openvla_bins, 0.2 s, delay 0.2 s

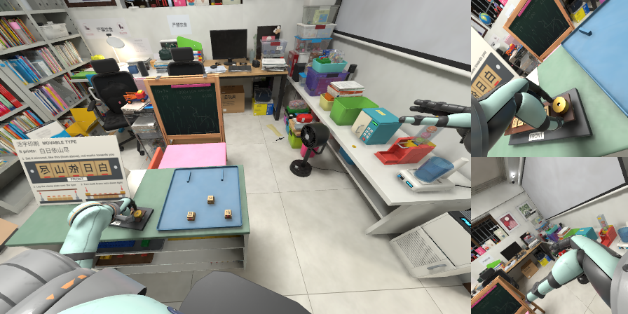R 363 -92 321, -62 -42 67, 78 -44 45, 81, tips 13 -10 103, 18 89 104, 3 90 105. L -401 224 619, 3 71 70, 26 67 -69, 21, tips 13 -16 104, 13 -63 105, 5 -37 62. Base. Camera 640, -3 -71 -70

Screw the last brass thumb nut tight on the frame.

129 128 128 128 128 128 255 128 128 128 128 128 128 128 128 128 129 128 128 128 128 128 68 128 128 128 128 128 128 128 128 128 128 128 128
